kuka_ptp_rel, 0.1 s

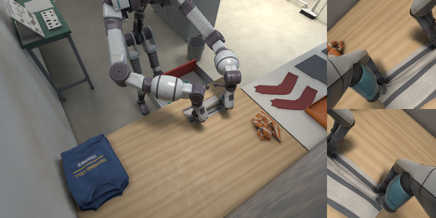R joints 88 23 -76 75 59 -80 45, 799 -29 848, -42 -3 -91, 90 8 -42, 0, tips 20 36 153, 29 56 152, 5 57 152. L joints 71 25 -43 76 43 -91 21, 808 174 846, -41 6 -91, -90 13 42, 0, tips 21 -42 152, 30 -59 154, 6 -56 152. Torso joints 490. Base. Camera 1301 -560 1971, -49 28 -83, 50 87 0

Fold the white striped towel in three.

R: PTP_REL {A1 -0.01, A2 0.37, A3 0.09, A4 0.82, A5 0.01, A6 -0.32, A7 0.35}
L: PTP_REL {A1 0.03, A2 -0.03, A3 0.00, A4 0.16, A5 -0.01, A6 -0.17, A7 0.12}
